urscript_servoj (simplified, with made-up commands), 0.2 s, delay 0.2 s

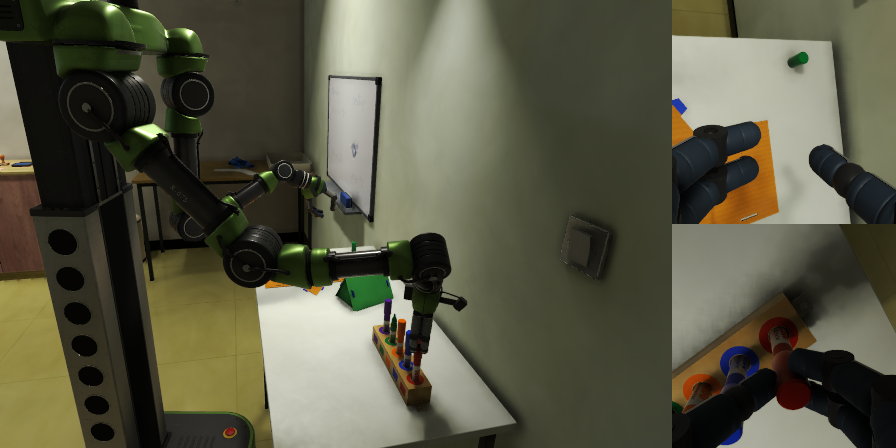R joints 5 36 63 33 -91 106, 687 -231 899, -4 -10 -99, -31 -95 11, 7, tips 0 -11 143, 12 11 145, -12 15 146. L joints 36 -10 127 23 -52 137, 478 471 980, 41 35 -84, 90 -2 43, 29, tips 0 24 145, 12 -22 146, -12 -22 146. Torso joints 654. Base. Camera 469 -1006 1458, 3 94 -34, 100 -2 3
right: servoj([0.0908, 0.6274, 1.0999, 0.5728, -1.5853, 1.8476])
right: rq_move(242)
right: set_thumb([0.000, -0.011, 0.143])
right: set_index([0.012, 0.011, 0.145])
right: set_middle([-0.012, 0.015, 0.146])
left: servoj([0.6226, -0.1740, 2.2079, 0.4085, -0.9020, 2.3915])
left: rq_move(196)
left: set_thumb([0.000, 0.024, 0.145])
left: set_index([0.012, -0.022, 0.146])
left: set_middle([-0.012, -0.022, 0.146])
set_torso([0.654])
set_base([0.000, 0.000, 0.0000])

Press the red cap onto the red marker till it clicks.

right: servoj([0.0908, 0.6270, 1.0643, 0.5736, -1.5540, 1.8278])
right: rq_move(255)
right: set_thumb([0.000, 0.013, 0.130])
right: set_index([0.012, -0.009, 0.136])
right: set_middle([-0.012, -0.009, 0.135])
left: servoj([0.6213, -0.1732, 2.2068, 0.4069, -0.9015, 2.3926])
left: set_thumb([0.000, 0.024, 0.146])
left: set_index([0.012, -0.023, 0.147])
left: set_middle([-0.012, -0.023, 0.147])
set_base([0.000, 0.000, -0.0002])
